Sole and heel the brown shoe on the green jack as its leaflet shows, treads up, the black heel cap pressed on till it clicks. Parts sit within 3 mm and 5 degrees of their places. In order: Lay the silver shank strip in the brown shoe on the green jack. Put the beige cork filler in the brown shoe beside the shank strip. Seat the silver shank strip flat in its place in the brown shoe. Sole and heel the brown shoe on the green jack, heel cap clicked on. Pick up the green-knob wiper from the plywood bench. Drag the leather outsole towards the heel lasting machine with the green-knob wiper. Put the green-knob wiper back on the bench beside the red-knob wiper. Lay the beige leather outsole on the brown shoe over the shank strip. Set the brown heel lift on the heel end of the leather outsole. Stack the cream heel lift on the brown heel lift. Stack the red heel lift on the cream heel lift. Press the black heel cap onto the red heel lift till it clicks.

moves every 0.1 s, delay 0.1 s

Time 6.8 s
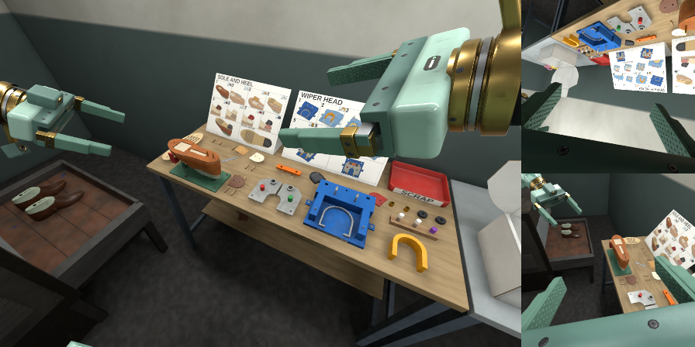C543 R513531315431539562556474579110e616542276 L426561345584550521476499597110e367563268 E511544

hold
B501501499
B504505496
R500500500 L500500500 B508511493
B512516489
B516521486
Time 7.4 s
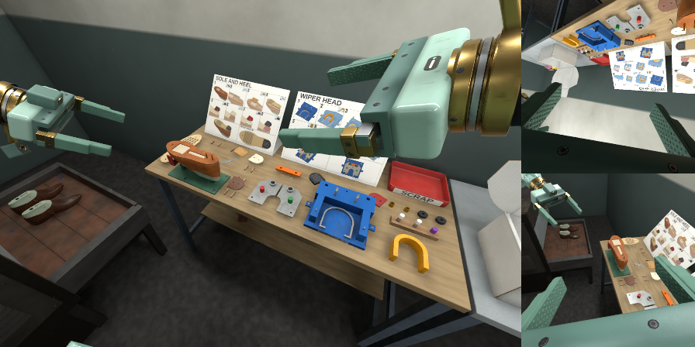C543 R513531315431539562556474579110e616542276 L426561345584550522476499597110e367564267 E511544

B520525483
B523529480
B525532478
B528535476
B529536476
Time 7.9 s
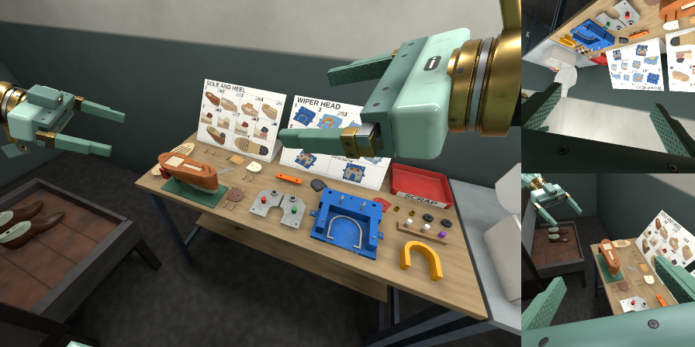C543 R513531315431539562556474579110e617542276 L426561345584550521476499597110e368564266 E511544

B530537475
B530538474
B530538474
B529536475
B528535476
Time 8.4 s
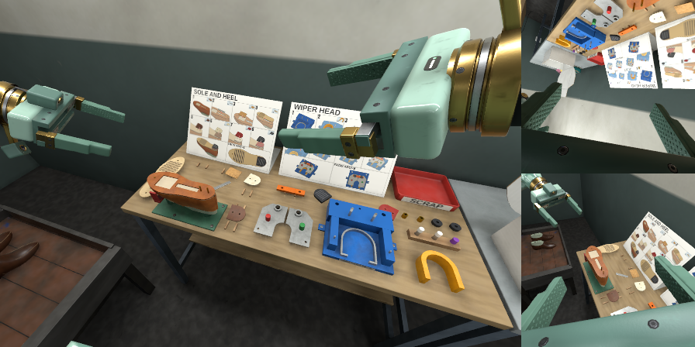C543 R513531315431539562556474579110e617542275 L426561345584550521476499597110e369564265 E511544

B526532478
B523529480
B520526483
L500499499 B516521486
B512516489
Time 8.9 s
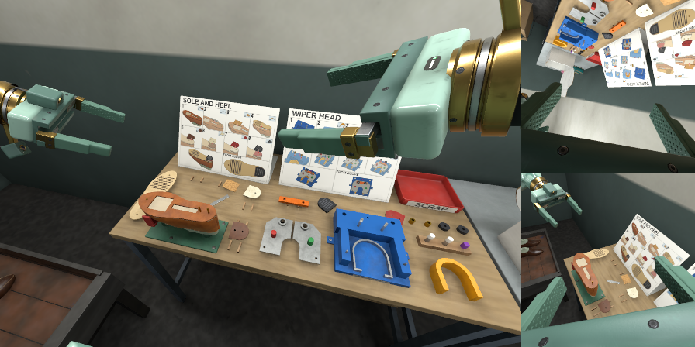C543 R513532315431539561556474579110e617542275 L426561345584550521476499597110e368563266 E511544

B508510493
B504505496
hold
hold
hold
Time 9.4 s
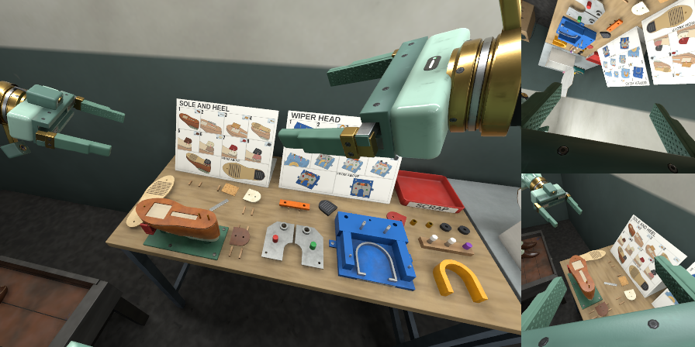C543 R513531315431539562556474579110e616542276 L426561345584550521476499597110e367563268 E511544

hold
hold
L502503501500499501500
L505509503499498502500
L508516506499497504500
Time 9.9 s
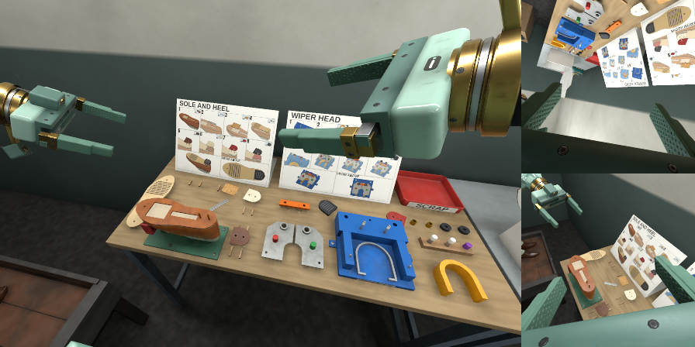C543 R513531315431539562556474579110e616542276 L427562345583551522475499597110e367564268 E511544

L511523510498496507460
L515532514497495509460
L518540516497494510460
L520545518496492511460
L522550520496491512462
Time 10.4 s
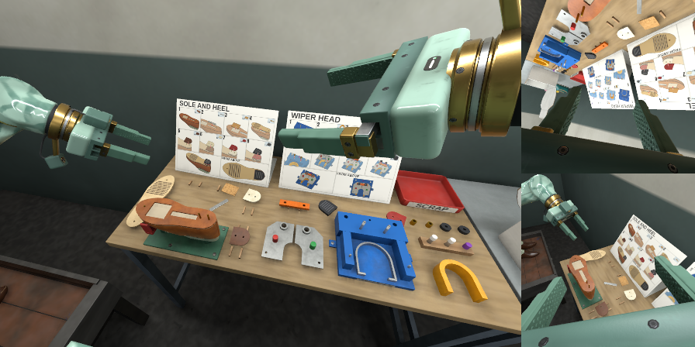C543 R513531315431539562556474579110e616542276 L435580352572564526466500594052e369563273 E511544

L522551520496492513500
L523553520495492513500
L522552520494491512500
L522553519494491512500
L521553518495492512500e533524523
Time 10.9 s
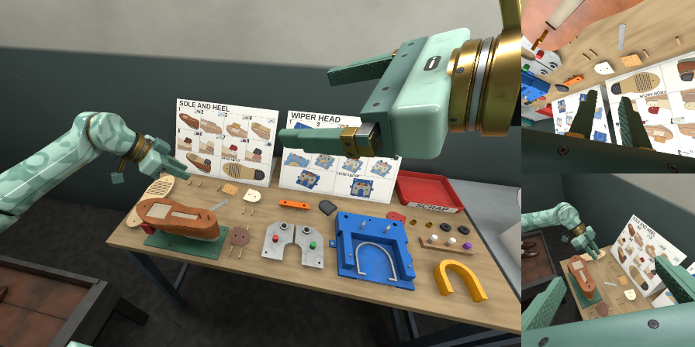C543 R513531315431539562556474579110e616542276 L447609364551582527452501588028e380574286 E511544

L520552517495492511500
L519549516494492510500
L516543514495493509500
L514536511496495507500
L511528508497496506500
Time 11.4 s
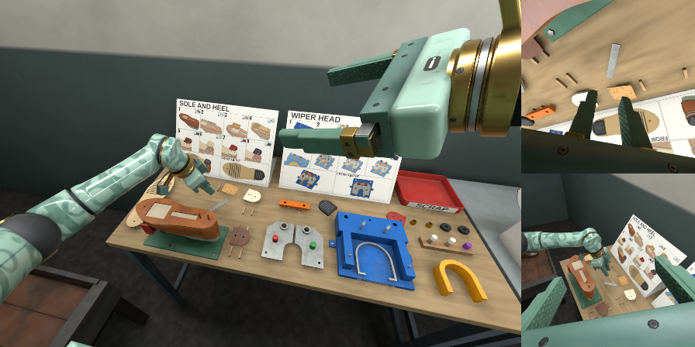C543 R513532315431539562556474579110e616542276 L457636372532592523441501581028e399585298 E511544

L507519505498497504500
L504511503499498502500
L502506502
hold
hold
